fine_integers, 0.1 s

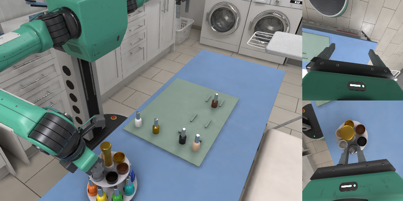R 538 -558 170, 6 37 -93, 99 -16 0, 26. L 338 421 310, 1 0 -100, 0 100 0, 110. Base. Camera 881 -823 721, -41 68 -61, 85 52 1
53835,-55778,17038,-21790,-18612,-4229,2640,33802,42102,31000,0,31347,54,11000,0,0,0

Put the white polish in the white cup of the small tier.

53732,-56088,19111,-21799,-18619,-4247,2640,33781,42108,31006,0,31345,35,11000,5,8,-2
